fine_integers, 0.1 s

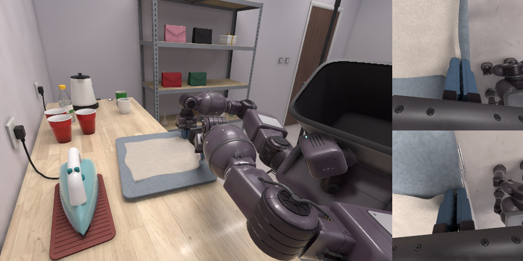R 439 -627 944, 5 0 -100, -100 8 -5, 4. L 491 -364 988, -14 -52 -84, -94 33 -5, 2. Camera 878 221 1380, -47 -79 -39, -87 49 5
43914,-62660,94364,-21090,22757,-546,417,49089,-36398,98795,15266,-21863,5019,174

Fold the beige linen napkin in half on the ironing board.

44016,-62691,93862,-21119,22794,-433,0,49148,-36462,98749,15272,-21864,5010,134
